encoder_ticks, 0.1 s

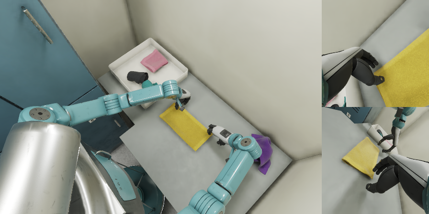R joints 56 10 -26 44 68 -80 -80, 576 -122 849, 1 11 -99, 8 99 11, 44, tips 15 17 124, 21 77 125, 4 76 125. L joints 49 10 -39 73 18 -83 36, 574 120 850, -23 -1 -97, -97 -4 23, 41, tips 15 -19 125, 21 -74 125, 4 -74 125. Torso joints 334. Base. Camera 258 -181 1744, 23 37 -90, 76 -64 -7
2685,2164,1758,2548,2821,1141,1137,44,15,17,124,21,77,125,4,76,125,2603,2159,1604,2880,2257,1099,2453,41,15,-19,125,21,-74,125,4,-74,125,334,0,0,2048

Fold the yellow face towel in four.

2694,2169,1756,2561,2822,1120,1144,44,15,18,124,21,77,125,4,77,125,2597,2172,1603,2922,2247,1103,2454,41,15,-19,124,21,-74,125,4,-75,125,334,0,0,2048
